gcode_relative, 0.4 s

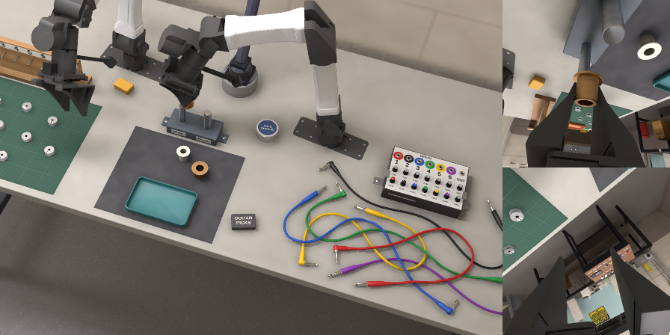R 394 -259 184, 64 20 -74, 14 92 37, 58. L 205 -61 123, 15 -39 -91, 94 34 1, 24. Camera 1238 493 1562, -53 -18 -83, -41 91 6

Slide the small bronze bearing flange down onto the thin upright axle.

T2 G91 G1 X-1.1 Y-11.1 Z-3.3 A-2.8 B-0.4 C0.8 S14.2
